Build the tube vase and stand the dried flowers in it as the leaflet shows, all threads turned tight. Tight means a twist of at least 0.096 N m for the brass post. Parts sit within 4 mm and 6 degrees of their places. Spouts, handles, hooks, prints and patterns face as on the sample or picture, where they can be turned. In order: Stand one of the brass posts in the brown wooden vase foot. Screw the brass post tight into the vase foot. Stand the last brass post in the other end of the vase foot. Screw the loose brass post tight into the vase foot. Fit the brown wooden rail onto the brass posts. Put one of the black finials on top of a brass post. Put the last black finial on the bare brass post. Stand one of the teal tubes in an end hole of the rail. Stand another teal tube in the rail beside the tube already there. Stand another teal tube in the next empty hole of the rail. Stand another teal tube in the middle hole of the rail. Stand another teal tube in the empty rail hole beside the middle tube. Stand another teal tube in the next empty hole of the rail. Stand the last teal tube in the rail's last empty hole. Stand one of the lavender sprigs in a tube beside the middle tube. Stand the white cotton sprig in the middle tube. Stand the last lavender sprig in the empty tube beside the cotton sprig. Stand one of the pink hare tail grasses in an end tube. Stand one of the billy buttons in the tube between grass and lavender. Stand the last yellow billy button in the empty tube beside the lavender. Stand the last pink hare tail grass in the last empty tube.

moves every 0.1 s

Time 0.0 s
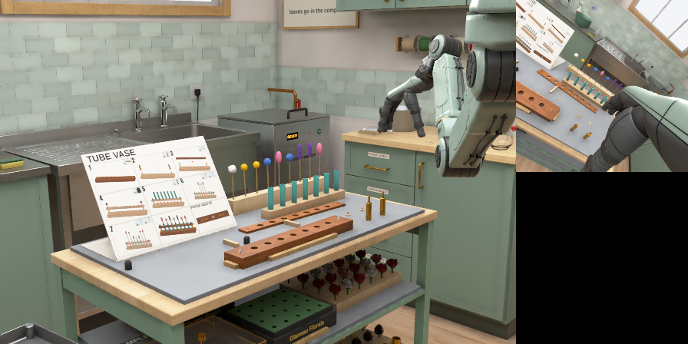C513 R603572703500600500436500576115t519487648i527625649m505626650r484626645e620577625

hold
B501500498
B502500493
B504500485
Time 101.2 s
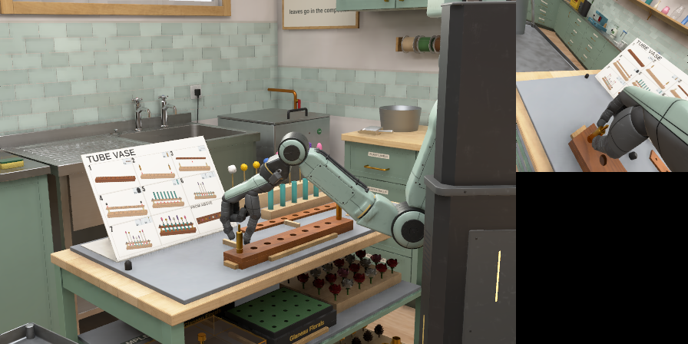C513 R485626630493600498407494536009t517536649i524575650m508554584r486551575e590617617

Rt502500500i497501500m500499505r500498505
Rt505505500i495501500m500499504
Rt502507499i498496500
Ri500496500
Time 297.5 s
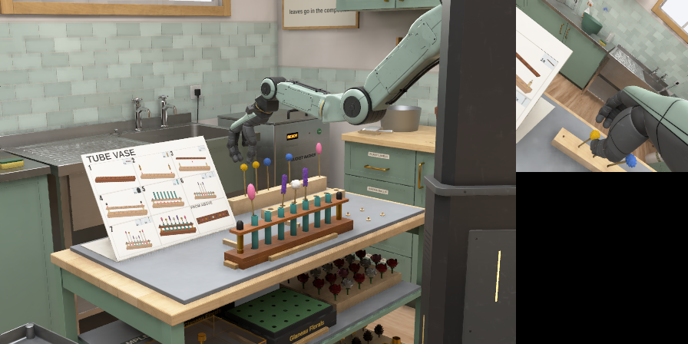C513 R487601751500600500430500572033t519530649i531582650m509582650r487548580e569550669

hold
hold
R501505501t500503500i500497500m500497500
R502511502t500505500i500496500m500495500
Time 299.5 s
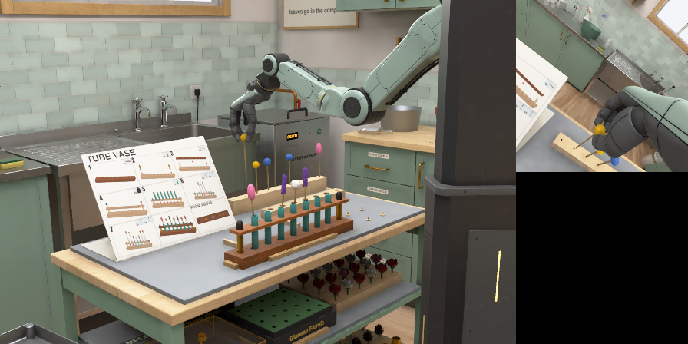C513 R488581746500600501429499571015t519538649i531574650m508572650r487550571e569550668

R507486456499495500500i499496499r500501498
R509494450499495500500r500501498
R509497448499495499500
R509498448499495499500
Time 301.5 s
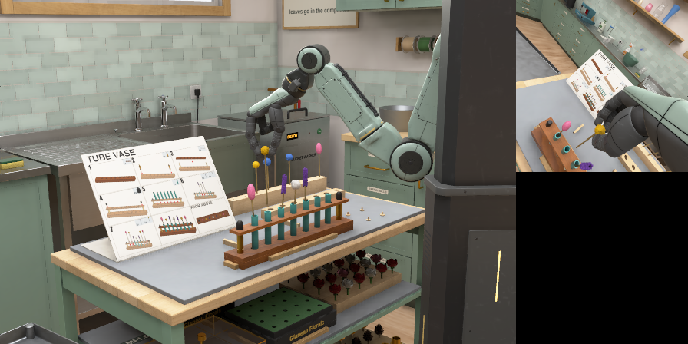C513 R503575651500600500410500544015t519538649i530574650m508572650r487551569e591577623

hold
R504503490498500502500
R507505482497500503500
R506506487498500503500
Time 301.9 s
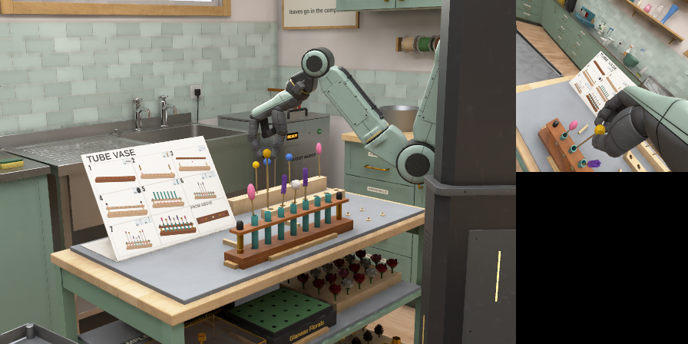C513 R504577646497600498410498544015t519538649i530574650m508572650r487551569e595578621

R502506496
R500507500
R499507501
hold
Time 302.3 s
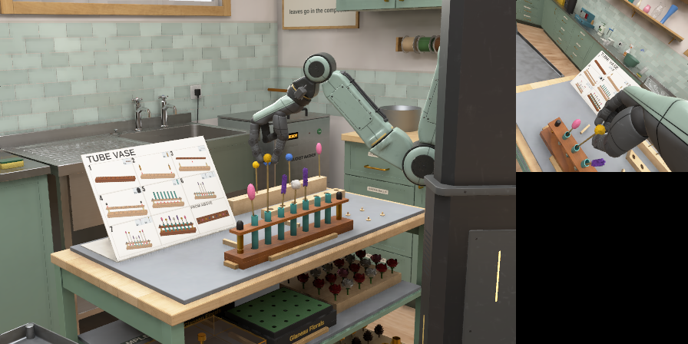C513 R504579646496600497410498544015t519538649i530574650m508572650r487551569e598579620

hold
hold
hold
R499514501499500499500
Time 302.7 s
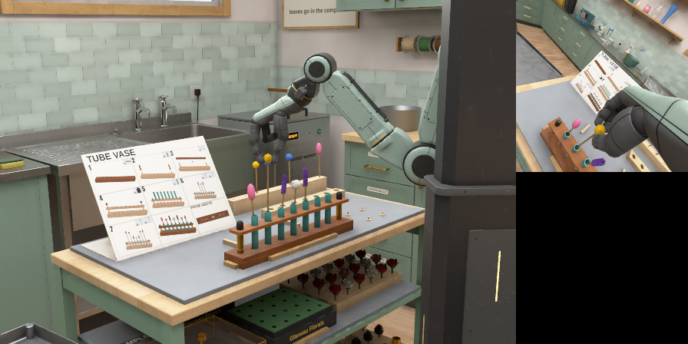C513 R504580646496600497410498544015t519538649i530574650m508572650r487551569e598579620

R498529502499500498500
R498538503498500498500
R498540503498500498500
R498535503
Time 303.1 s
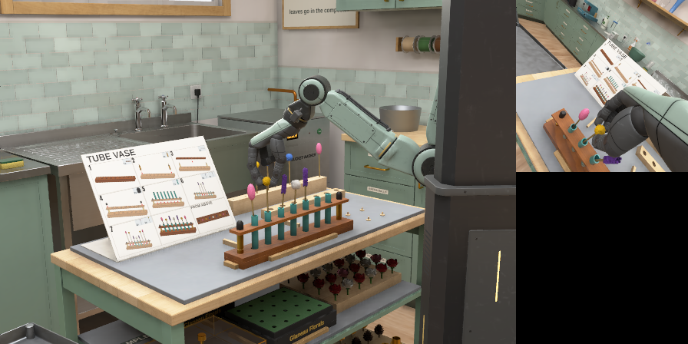C513 R504595647500600494410502544015t519538649i530574650m508572650r487551569e604580619

R499528503499501499500
R500515501
R500504500
hold
hold
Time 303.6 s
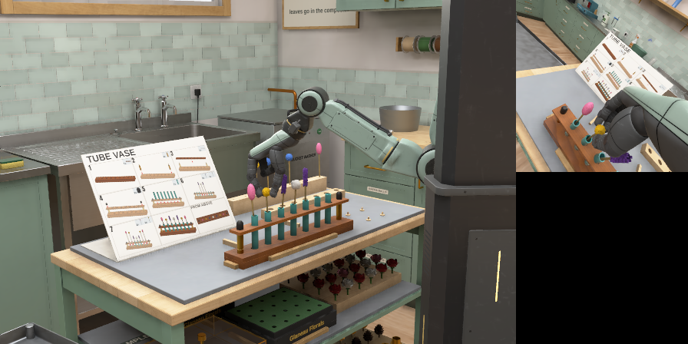C513 R503602648501600493410504544015t519539649i530574650m508572650r487551569e606581618

Rt500503499i500498499m500499499
Rt500501500i500499500m500499500
Rt500499500i500501500m500501500
hold
Rt500499500i500501500m500502500
Rt500499500i500502500m500502500
Rt500495500i500505500m500506500r500500501
Rt500493500i500507500m500508500r500499505
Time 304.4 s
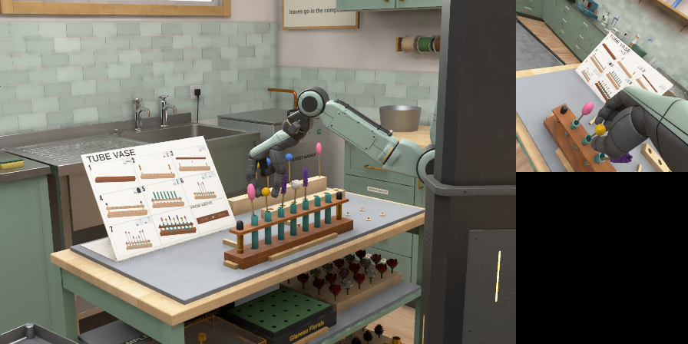C513 R503602648501600493410503544024t519534649i531579650m508577650r487551570e606581618

Ri500505500m500507500r500498507
Rr500498507
Rr500499505
Rr500500504
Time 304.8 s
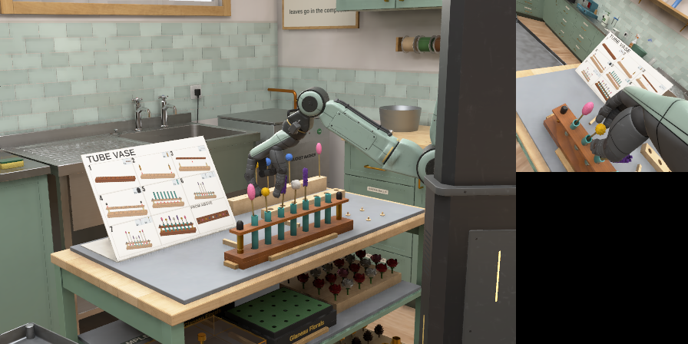C513 R503602648501600493410503544033t519530649i531582650m508582650r487548578e606581618

hold
hold
R500493500
R500480500
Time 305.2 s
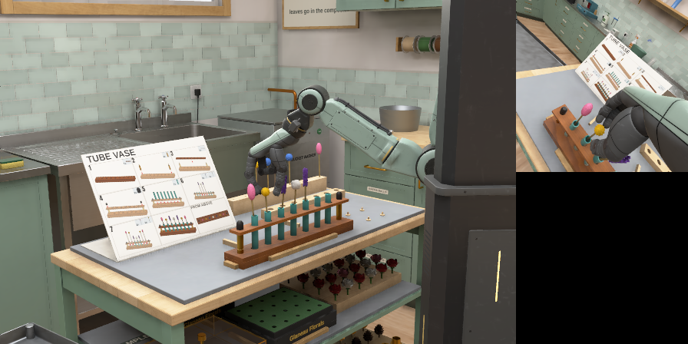C513 R503600648501600493410503544033t519530649i531582650m508582650r487549580e606581618

R500469503
R499463507
R498469518500501500500
R497482532501503500500
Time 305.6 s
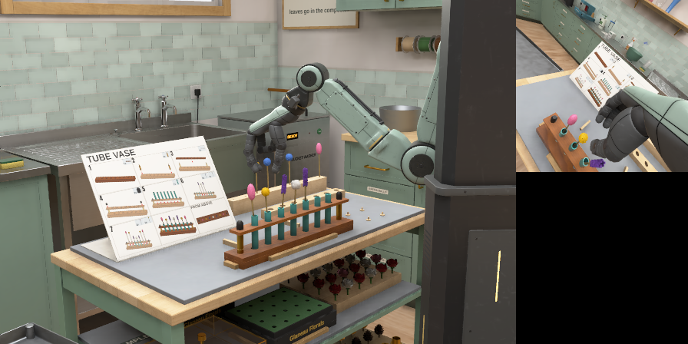C513 R503586654500600494411502546033t519530649i531582650m508582650r487549580e598579622

R497493544501504499500
R496499550501504500500
R496501552501505500500
R497501553501505500500
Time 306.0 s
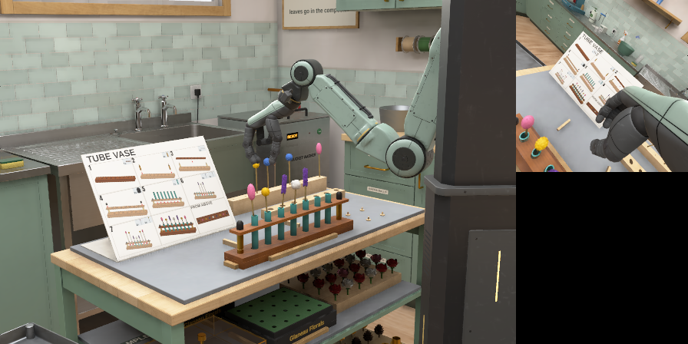C513 R502585676500600494414503552033t519530649i531582650m508582650r487549580e591577630

R496501552501505500500
R496501552502505500500
R496502552502504500500
R496502552502505501500
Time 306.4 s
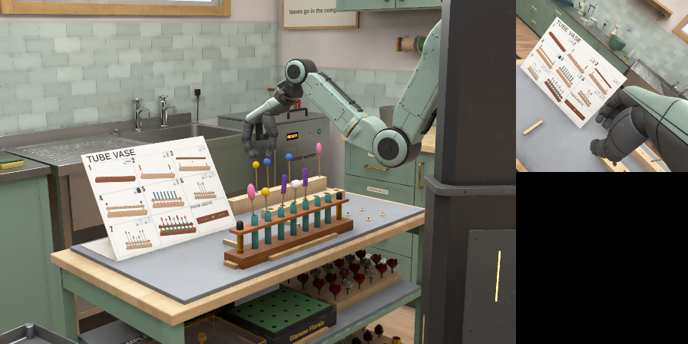C513 R500586696500600495418503556033t519530649i531582650m508582650r487549580e586572640

R496501552502505501500
R496501552502505500500
R495501553502505500500
R495502553502505500500
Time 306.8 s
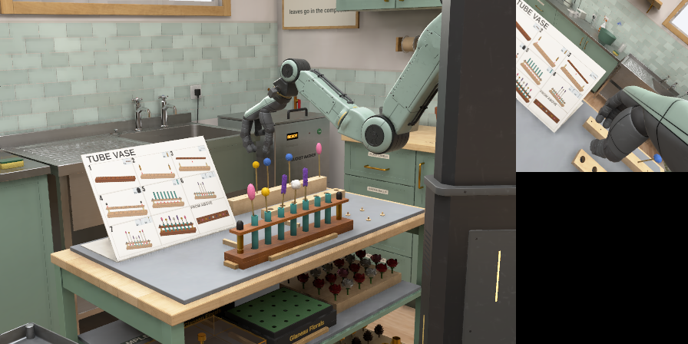C513 R499587720500600497422502563033t519530649i531582650m508582650r487549580e580566652

R496502552502505500500
R496501551502505501500
R496502551502505501500
R496504551502504500500
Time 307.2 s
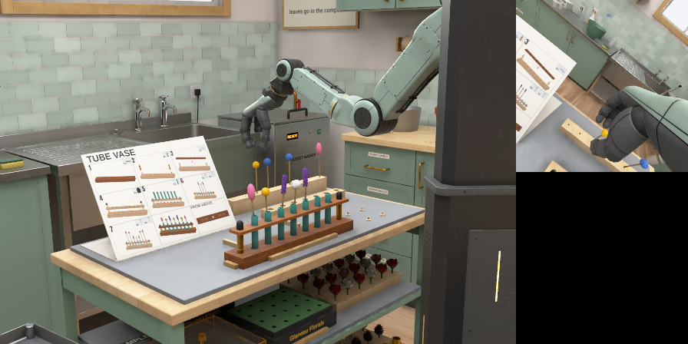C513 R498588746500600498427501569033t519530649i531582650m508582650r487549580e576557665

R495511545502504500500
R496521535502503501500
R498527521502502501500
R499526509
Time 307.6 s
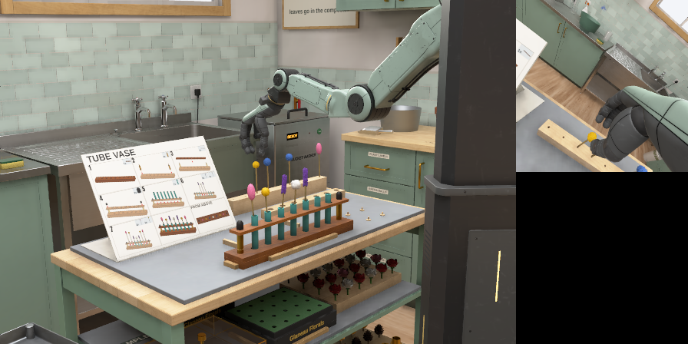C513 R497595759500600499430501571033t519530649i531582650m508582650r487549580e573548674

R499518501
R499508499
hold
R499501499
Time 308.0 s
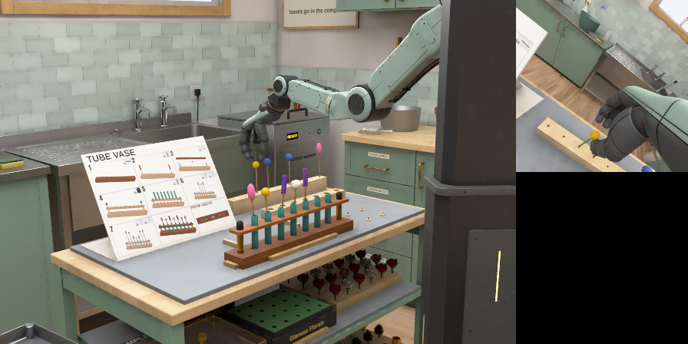C513 R497600760500600500430500571033t519530649i531582650m508582650r487549580e573549674

hold
hold
R502507501501501500500t500503500i500498500m500498500
R503513502t500506500i500494500m500495500
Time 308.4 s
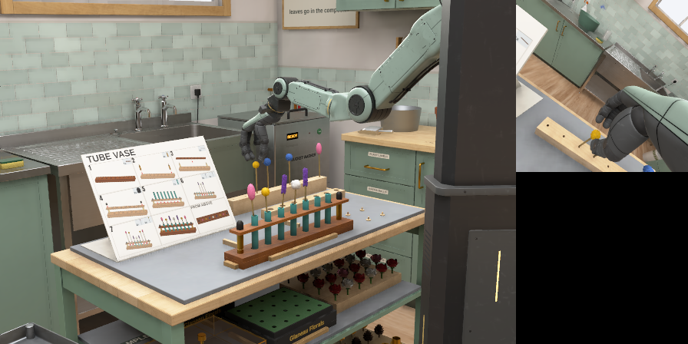C513 R497601760500600500430499572033t519530649i531582650m508582650r487549580e574549673

R502515502t500506500
R501513501t500506500i500494500m500495500
R500510500t500505500i500494500m500495500
R500506500t500505500i500494500m500495500
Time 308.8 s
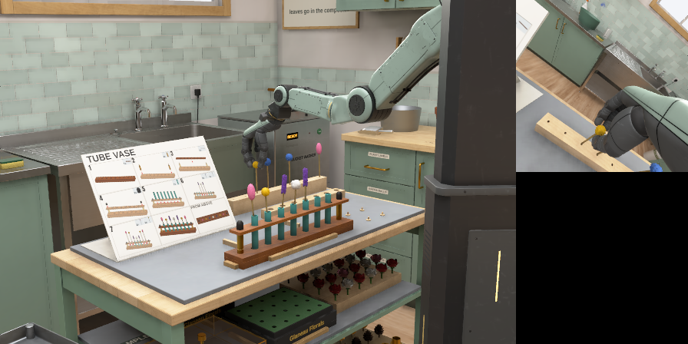C513 R497607761500600501431499572019t519537649i531575650m508576650r487549580e574549673

R500503499t500501500i500499500m500495500
Rt501504498i500498499m500499499
R500501500t501508497i499497498m500498498r500500497
Rr500500496
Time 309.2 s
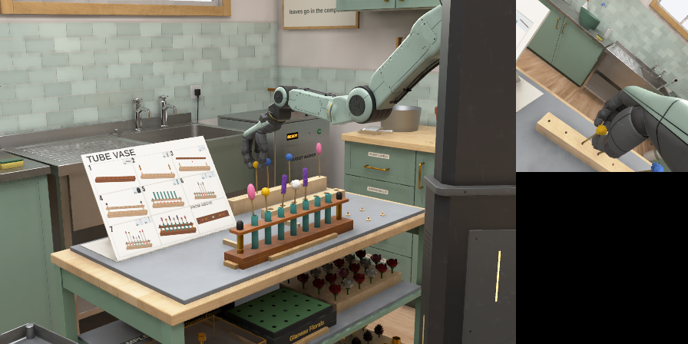C513 R497608761500600501431499572016t520539648i531573650m508575650r487549578e574549673

R500497500
R500486500t500506499m499497499r500500497
R500473500r500500497
R500460500
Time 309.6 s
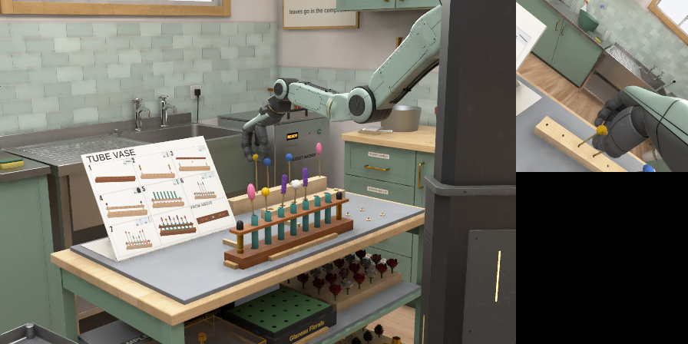C513 R497600761499600501431499572016t519539649i530573649m508575650r487549574e574549673

R501452498r500501497
R504454492
R509461483499499499500r500501497
R516474472
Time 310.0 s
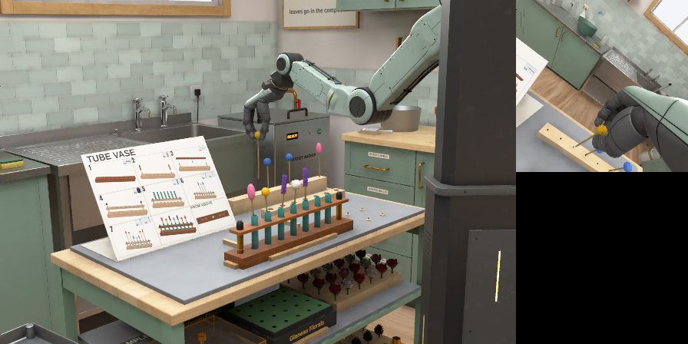C513 R500581755499600501430499572016t519539649i530573649m508575650r487550571e574550672

R520485464499498499500
R523493458r500501499
R525495456499498500500
R526497455499498500500
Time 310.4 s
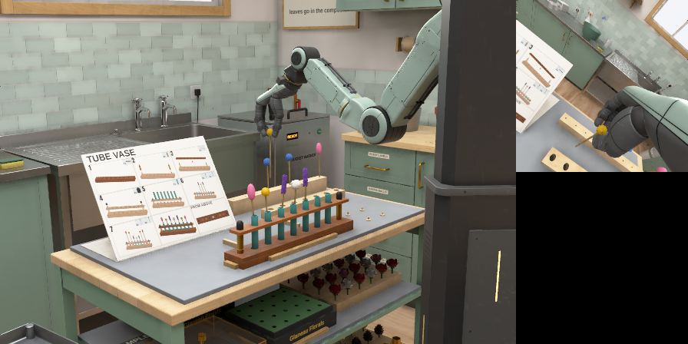C513 R508578739499600501429499570016t519539649i530573649m508575650r487551570e581562661

R526497454499498499500
R526497454499498499500
R525497454499497499500
R525497454
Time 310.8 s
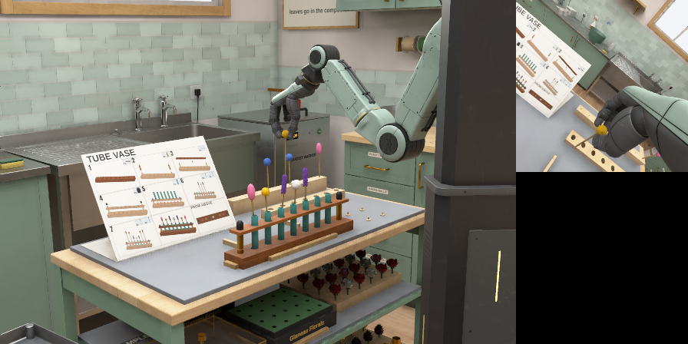C513 R521576716499600502426498568016t519539649i530573649m508575649r487551569e590571648

R525497456498498499500
R520498464498498499500
R514499474
R508500486499499499500
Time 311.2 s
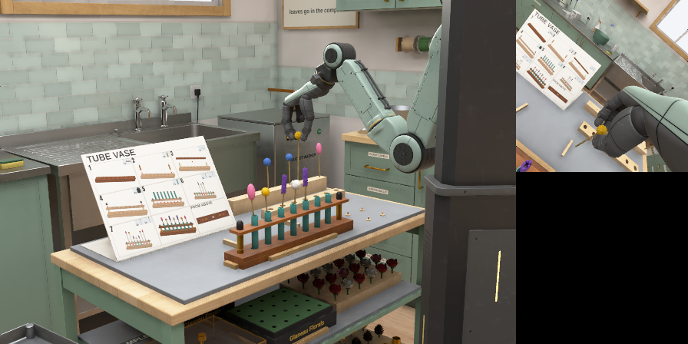C513 R528575702499600501425499566016t519539649i530573649m508575649r487551569e596576639

R503501495
hold
hold
R505500490
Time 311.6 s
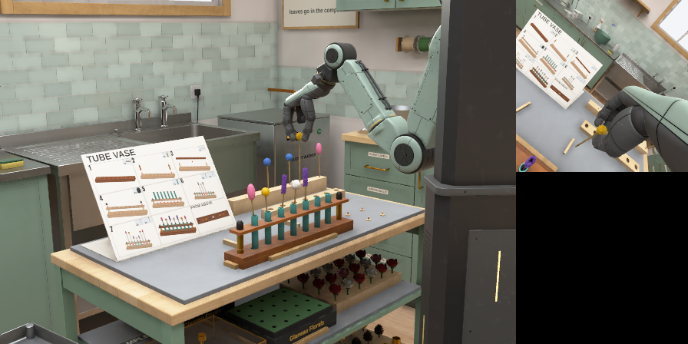C513 R529575701500600500425500566016t519539649i530573649m508575650r487551569e597576638

R511501480
R515502474
R515502473501500500500
R515503474
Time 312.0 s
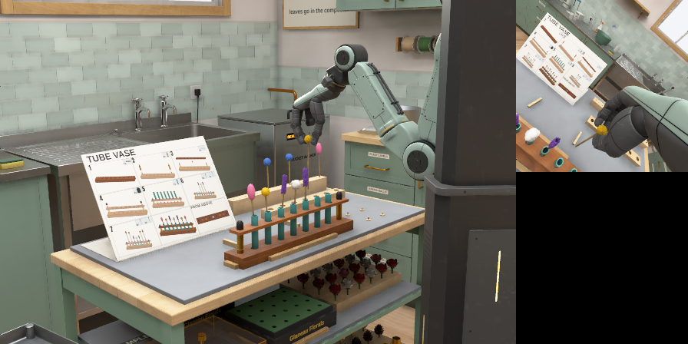C513 R535576689500600502425498566016t519539649i530573649m508575649r487551569e603579630

R514503475
R513502478
R511502481
R506504489500500500500
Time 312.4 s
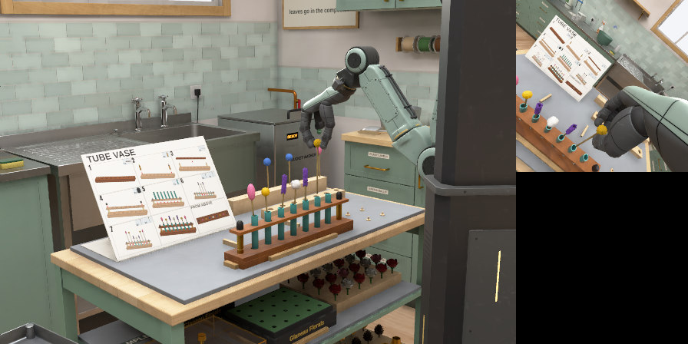C513 R540577680500600502425498566016t519539649i530573649m508575649r487551569e610581622

R502506497
R500507500
R499506501
R500503500
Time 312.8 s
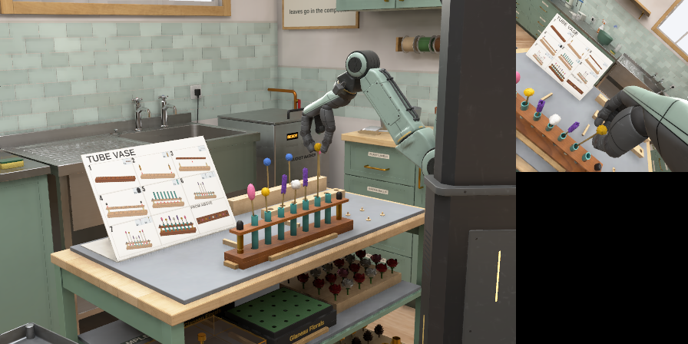C513 R540579680500600502425499566016t519539649i530573649m508575649r487551569e612581620

R500501500
R500500500
hold
R500502500
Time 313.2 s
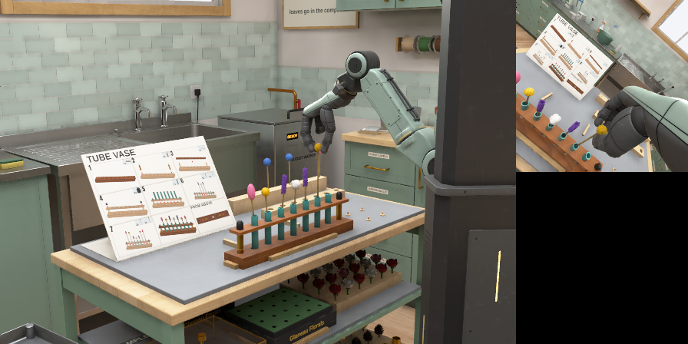C513 R540579680500600502425499566016t519539649i530573649m508575649r487551569e612581620

R499514501499500499500
R498528502
R498537503499500499500
R498540502498500498500
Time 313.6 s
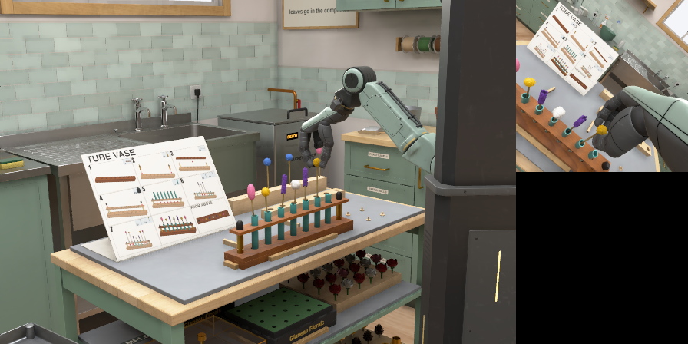C513 R539593681502600500425502566016t519539649i530573649m508575650r487551569e616582616

R498536502
R499528502499500499500
R500515501
R500504500
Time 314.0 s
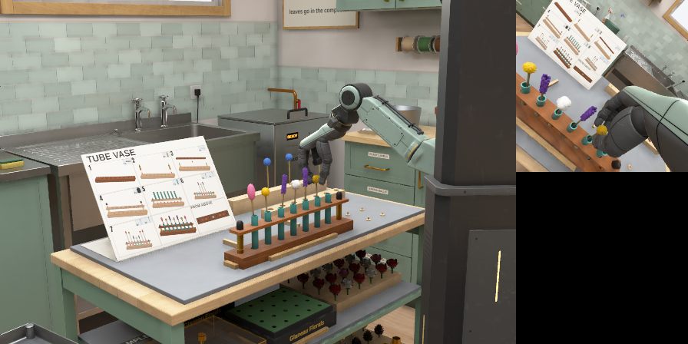C513 R539602681503600498425504566016t519539649i530573649m508575649r487551569e619582613

hold
R500500500
Rt500505499i500498500
Rt500502500i500499500m500499500
Rt500499500i500501500m500501500
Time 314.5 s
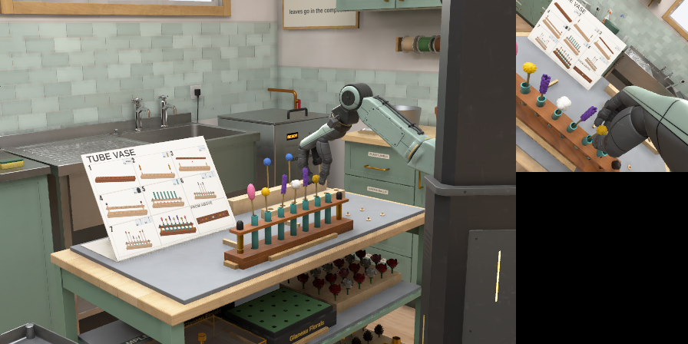C513 R539602681503600498425504566017t519538649i531573650m508575650r487551569e619582613

hold
Rt500499500i500501500m500501500
Rt500499500i500501500m500501500
Rt500497500i500503500m500504500
Rt500493500i500507500m500507500r500499503
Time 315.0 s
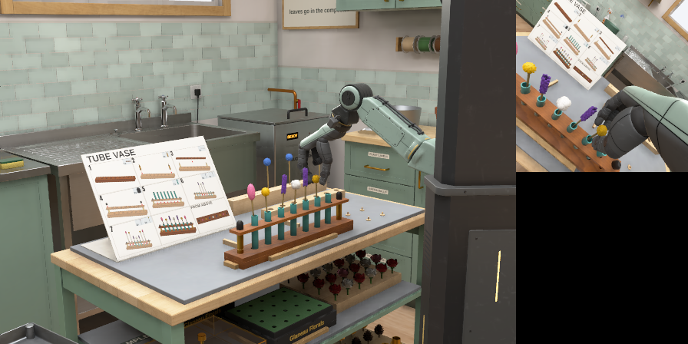C513 R539602681503600498425504566022t518535649i531576650m508578650r487551569e619582613

Rt501493500i500508500r500499506
Rr500499507
Rr500499506
Rr500499504
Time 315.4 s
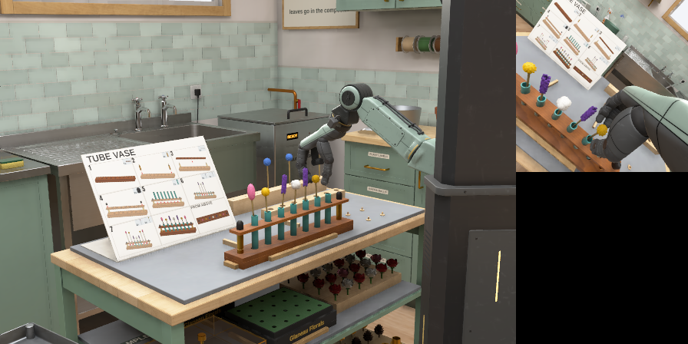C513 R539602681503600498425504566034t519530649i531583650m508583650r487549577e619582613

Rr500499503
hold
R500498500
R500486500
R500473501
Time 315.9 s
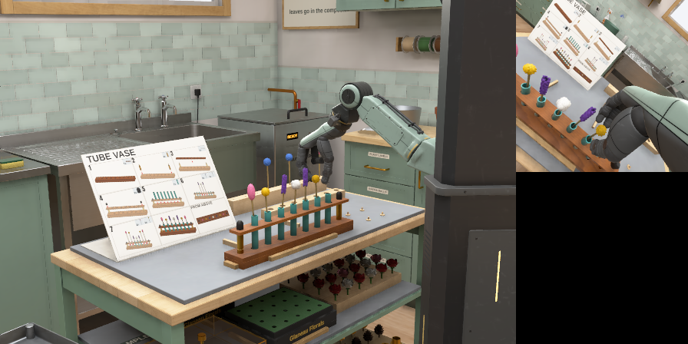C513 R539600681503600498425504566034t519529649i531583650m508583650r487548580e618582614

R500465505
R501464511500501500500
R503475525501504501500
R504487539502505501500
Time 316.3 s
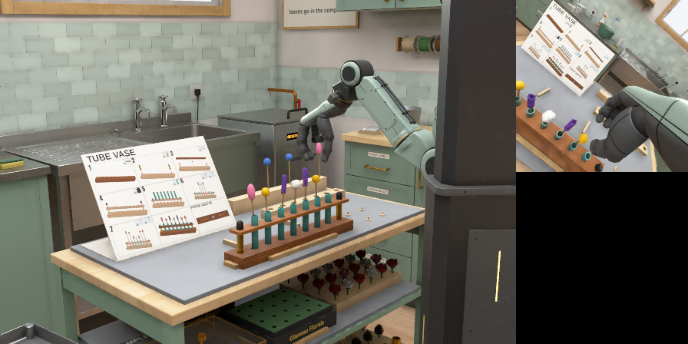C513 R540586687502600499427502568034t519529649i531583650m508583650r487548580e611581622

R505495547502506501500
R505498551502507501500
R506499552502507501500
R506499552503507502500
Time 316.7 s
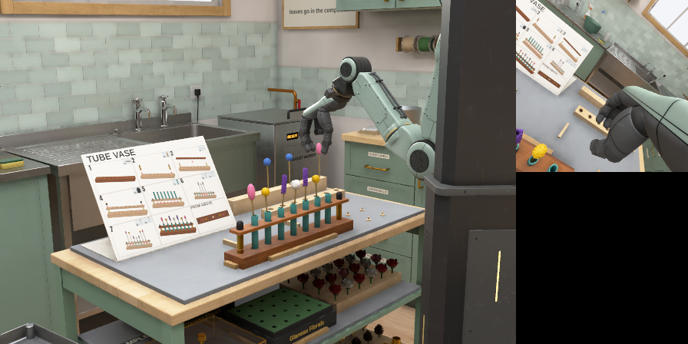C513 R542584709501600501434500575034t519529649i531583650m508583650r487548580e605579633

R505500551504507502500
R505500551504507501500
R505499552503507501500
R505499552503507502500
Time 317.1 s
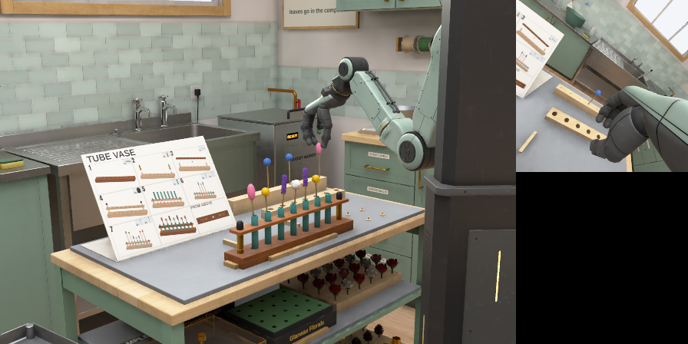C513 R545584732499600505442495581034t519529649i531583650m508583650r487548580e602575645

R505500552504507502500
R506500552504507502500
R505499551504507502500
R505499551503507502500
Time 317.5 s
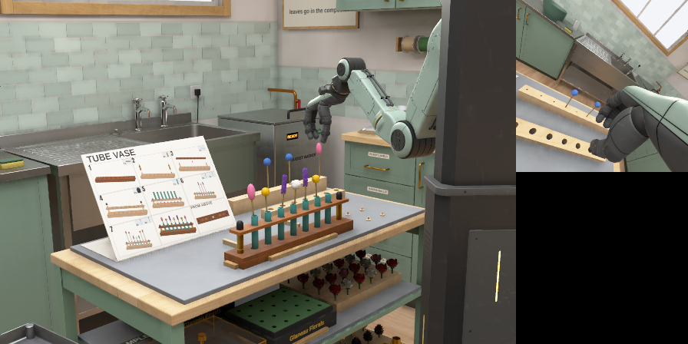C513 R548584756497600509451491587035t519529649i531583650m508583650r487548580e600570657

R505500552503507502500
R505500552504507502500
R505500551504507501500
R505499551504507501500
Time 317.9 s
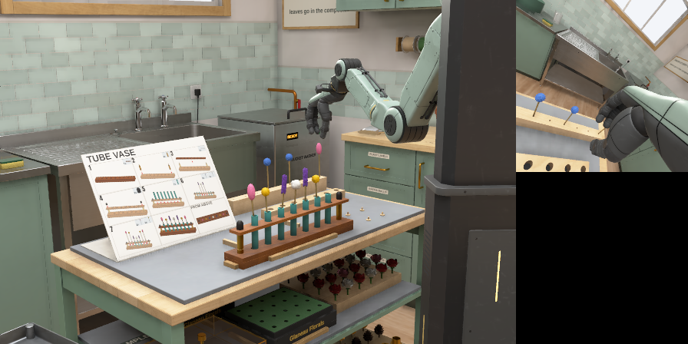C513 R551584779496599512460487591035t519529649i531583650m508583650r487548580e598562671

R505499552504507502500
R505500551504507502500
R504501547503506502500
R503502544503506501500
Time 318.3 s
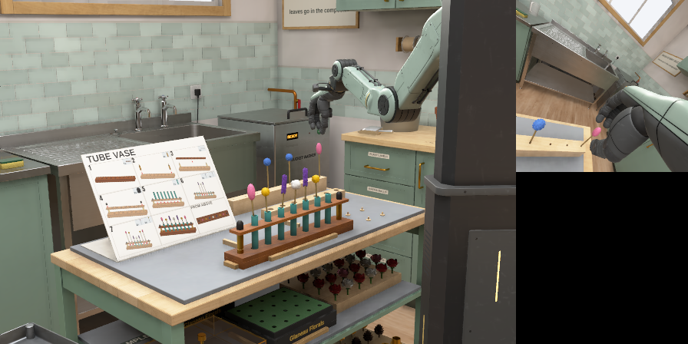C513 R554584801495599516470483594035t519529649i531583650m508583650r487548580e596549685

R503509537503505501500
R501519528503504501500
R501525518503503501500
R500525509
